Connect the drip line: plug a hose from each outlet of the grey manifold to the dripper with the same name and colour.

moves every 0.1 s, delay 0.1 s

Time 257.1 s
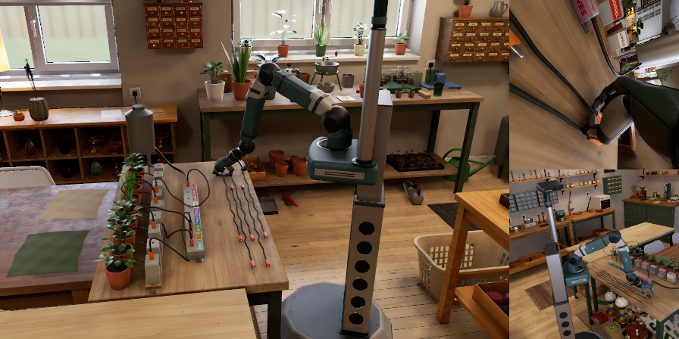C523 R459724768498589545400496502002t517532607i519556608m506543574e512593734

Rt501504500i500495500
Ri500495499
Rt501503498i501496498
Rt501511494i502490494m500500498
Rt502517490i503485489m500500497
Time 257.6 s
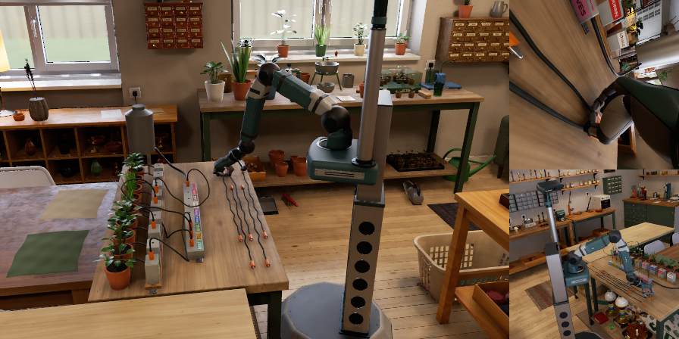C523 R458724768497589545400496502000t517534607i519553608m506543574e512593734

Rt502518490i503484489
R500501500m500500497
Rm500500497
Rm500500497
Rm500500497
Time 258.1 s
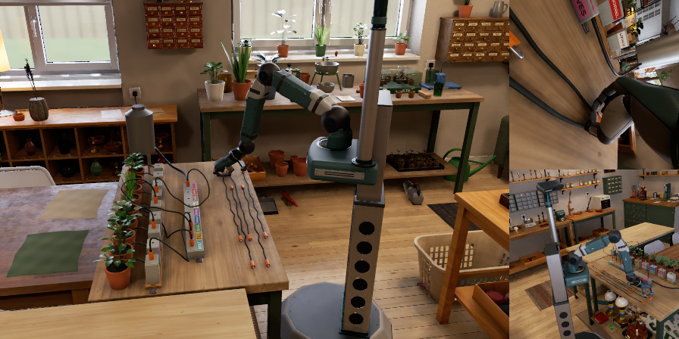C523 R459724768497589545400496502000t517536606i519552608m506543569e512593734

R500500500
R499493500499502502500m500500497
R498484500497505504500t503515492i503485490m500500497
R497472499494507506500t502511494i502489493
R497463498492510508500t501508496i501492495m500501498
R496452498490512511500
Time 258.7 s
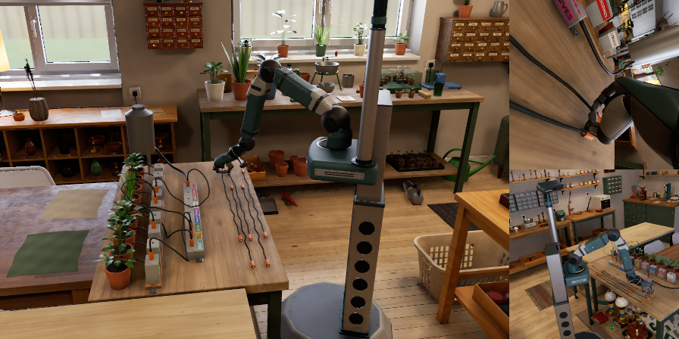C523 R458718768495591541401491508000t517536606i519552608m506543564e514588733

R494444498489514513500m500501499
R490441495487515514500t502509496
R486443492485514515500t502508496i496494496m500501499
R476448487484513516500t502510495i496493495
R468455481483511516500t502511494i497491494
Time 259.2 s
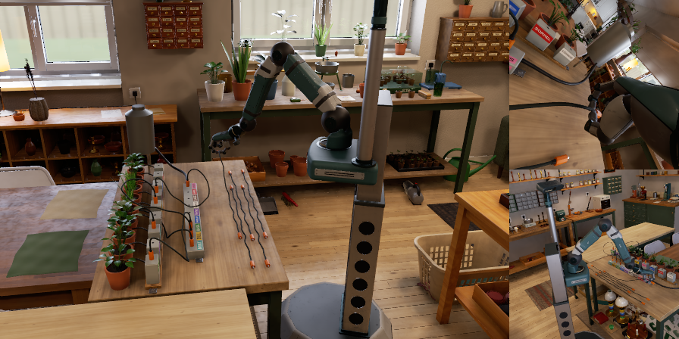C523 R453690765481595523410474536000t517536606i524551608m506545563e526569725

R462461477483509516500t502510495
R459465476482508515500t502511494i501489492
R457467475481508515500t503513493i503487491
R456470473480508516500t503515492i503486490
R455477472478508517500t503516491i503484489
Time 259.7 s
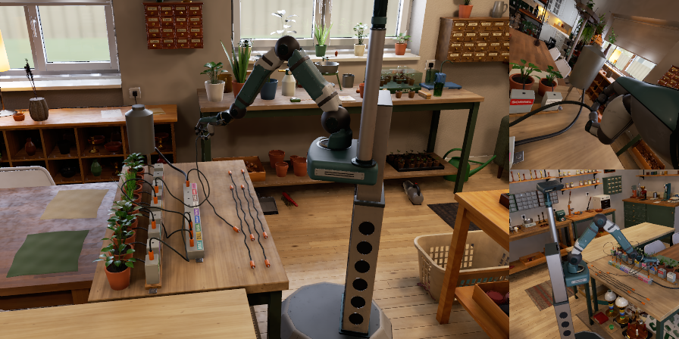C523 R430667751454589495429467563000t516536606i519552608m506545562e528564715

R455486472477508516500t504517490i504484488
R455495473476507516500
R455501473476507516500
R457505474475507515500
R458508474475506514500
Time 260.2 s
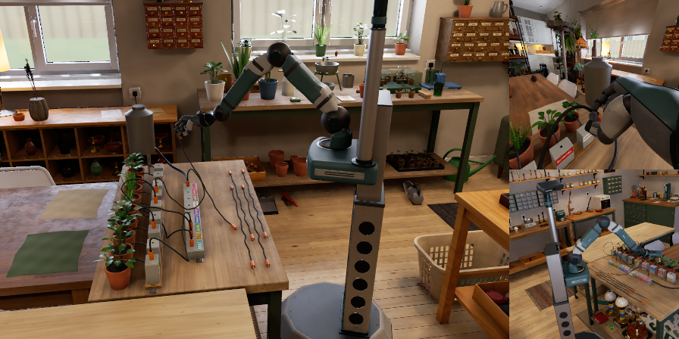C523 R408662737432568472445479581000t516536606i519552608m506545562e519571713

R462516477477505512500
R468527480480504510500
R478536487486503508500
R488540493491502505500
R495538498495501503500
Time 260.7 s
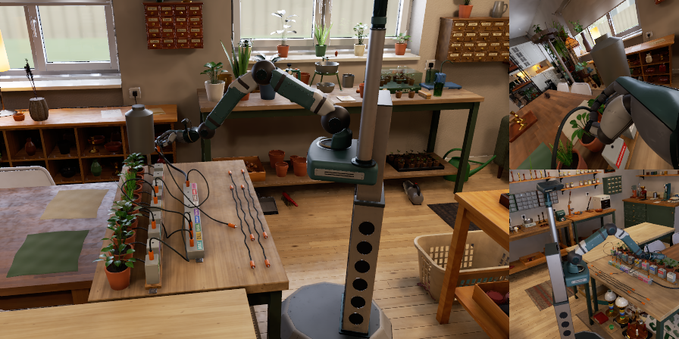C523 R389673725418538457455503589000t516536606i519552608m506545562e503592710

R499534500t503514493i503487491
R500529500499500501500t503509496i502491494
R500524500499500500500t503508496i502492495
R499518500499500500500
R500513501499500500500
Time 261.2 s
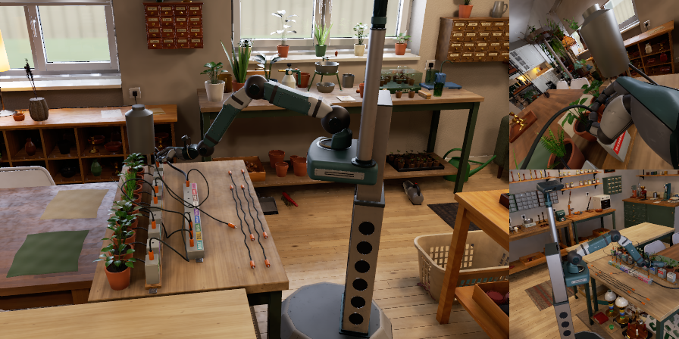C523 R388688724417535456455505589000t516536606i519552608m506545562e499602711

R500507501
hold
hold
R501500500498501501500
R501501501496501501500
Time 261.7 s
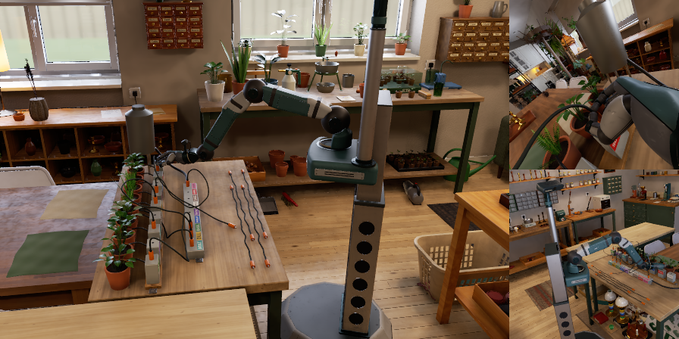C523 R387691724417534456456506589000t516536606i519552608m506545562e498605711

R501502501495502501500
R500502501496502501500
R500502501
R500502500
R500503500500500500500
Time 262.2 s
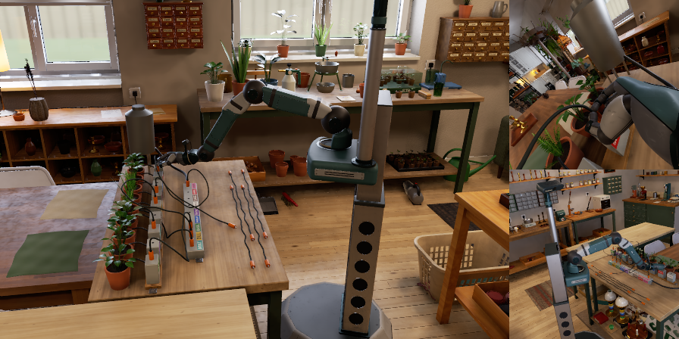C523 R387692725415530456457511590000t516536606i519552608m506545562e497606711

R500504500
R500504500
R500504500
R500504500t503510496i502490494
Rt503512494i503489492
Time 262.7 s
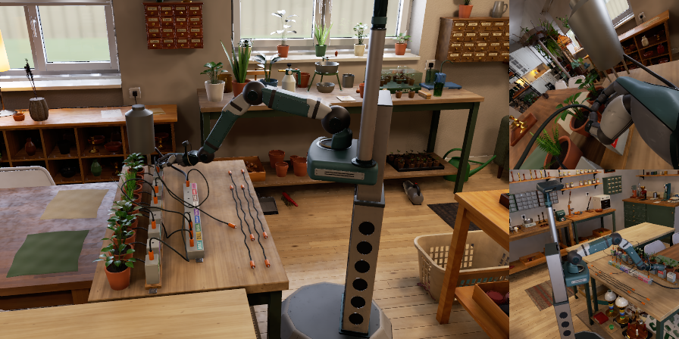C523 R387694725415530456457511590000t516536606i519552608m506545562e497608711

Rt503514493i503487491
Rt503515492i503486490
Rt504517491i504485489
R500504500t503516492i503485490
R500507501t503515493i503486491
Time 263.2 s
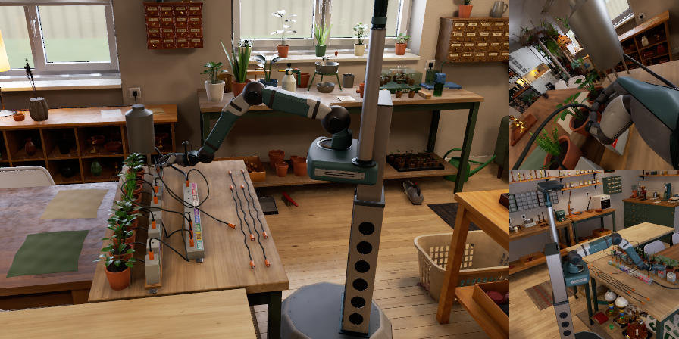C523 R387694725415530456457511590000t516536606i519551608m506545562e497608711

R500510502t503514493i503487491
R500512502t503513494i502488492
R501513502
R501515501
R501515500499500499500t501512494i502489492
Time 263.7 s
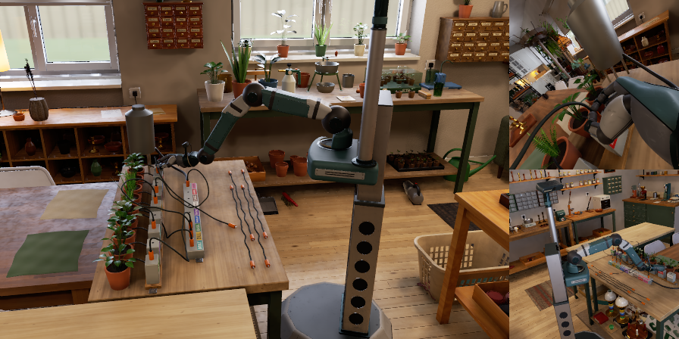C523 R387695725415529457458510590000t518536606i520551608m506545562e497609712

Ri502489493
hold
Rt501512495
hold
hold
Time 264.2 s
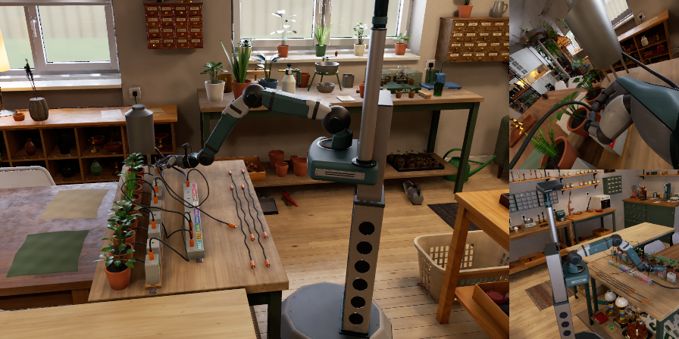C523 R387696726415529457458511590000t518535606i519551608m506545562e496611712

R501505500t501509496i502493495m500500502
R500497501t500500501i500505498m500500504
R503494503t499491501i498516500m500497509
R508492505500501500500t499490501i497518500m500498509
R515491507500501500500t499489501i497514500m500499508
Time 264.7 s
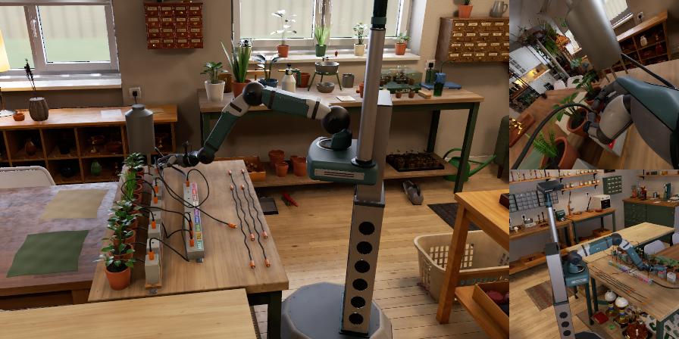C523 R388695726415530457458511590006t518531607i519561607m506543569e497608712

R519489508500502500500t499495500i498506500
R514481506499502498500i499501500
R506470502497501496500t500500499
R505460496493501491500
R510456489489502485500
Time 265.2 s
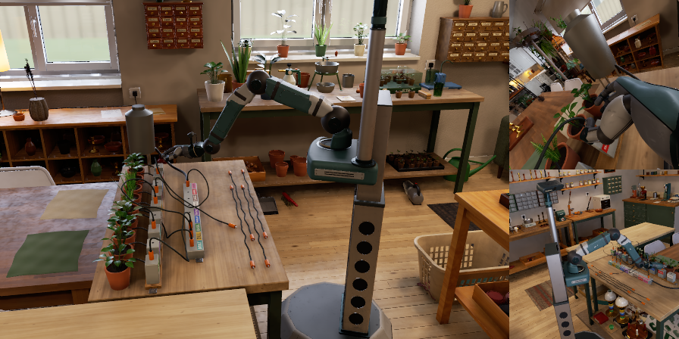C523 R394684729415532458462516591018t517524607i517570608m506543575e501597713

R517462481485503479500
R523476475484503476500
R525488471484504474500
R526494470485505472500
R527495468486505471500
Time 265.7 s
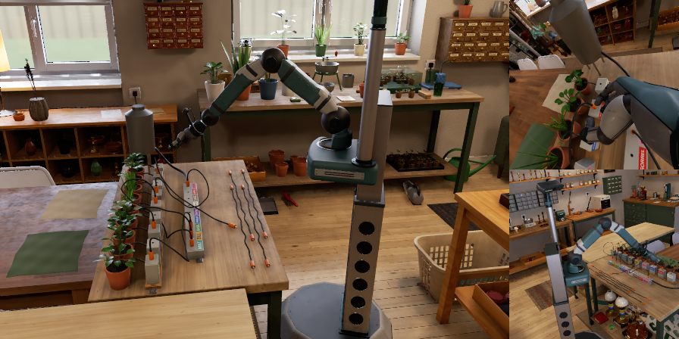C523 R406671718429552452481551584017t517524606i517570608m506543575e515574707

R528496467488506471500
R530496464490506471500
R533497461492506470500
R537497457494506469500
R540499453496505469500
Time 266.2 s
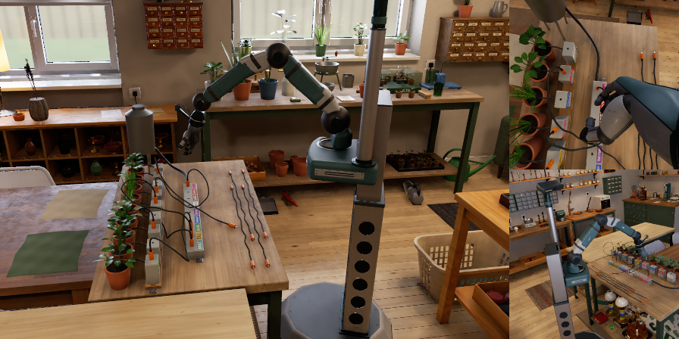C523 R423669700456573448522566572017t517524606i517570608m506543575e519568700

R541500451499503469500
R542500450502503469500
R542500450504502470500
R542501451507500471500
R542501451508498473500
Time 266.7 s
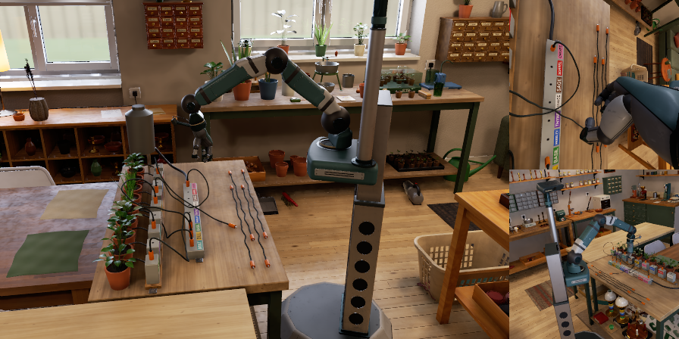C523 R447669674495587452557542571017t517524606i517570608m506543575e516571689

R542503452509496476500
R541511453510494480500
R538522456510493483500
R528538468508494487500
R516554482505497492500
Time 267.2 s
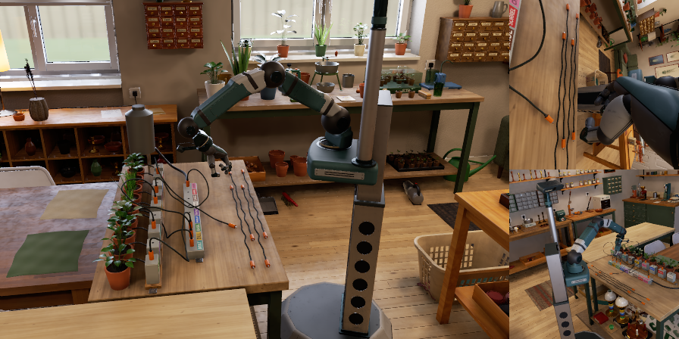C523 R470675650531590469560506580017t517524606i517570608m506543575e512581671

R507561493503499495500
R503559499502500497500
R501553500
R501547500501500499500
R501539499
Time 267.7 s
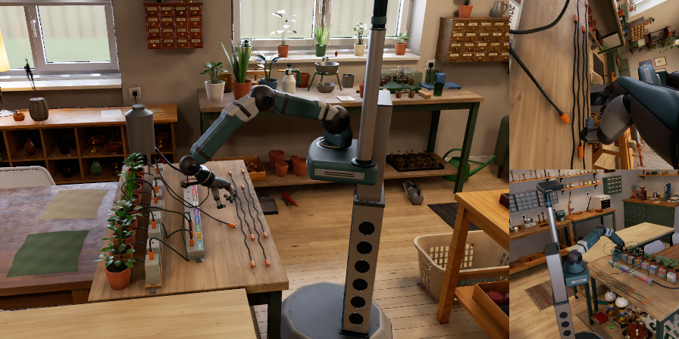C523 R473705647539589475559498581017t517524606i517570608m506543575e504601663

R500532499
R500524500500500500500
R500518500
R500511500
R500504500
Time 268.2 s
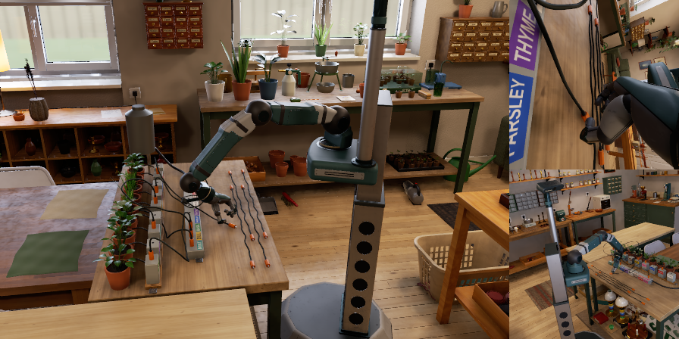C523 R473719647540588475559496581017t517524606i517570608m506543575e501614661

hold
hold
R500500500
hold
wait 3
R500508500501501500500t500505500i500495500
